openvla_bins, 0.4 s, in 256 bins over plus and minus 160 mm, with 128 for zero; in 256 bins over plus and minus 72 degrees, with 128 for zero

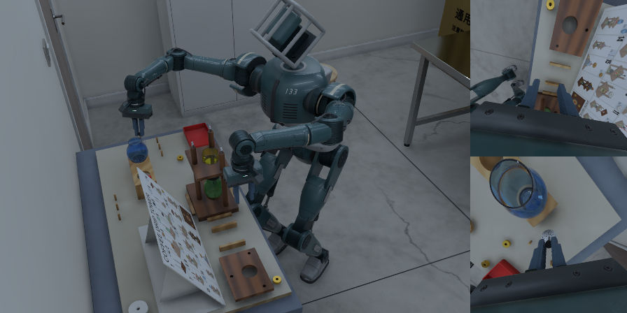R -386 -96 1959, 1 88 47, -98 -9 19, 12. L 28 127 1505, 4 79 61, -95 22 -22, 36. Base. Camera 1252, -5 -79 -61

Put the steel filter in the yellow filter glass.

169 103 97 128 130 129 21 128 128 128 128 128 128 83 128 128 128
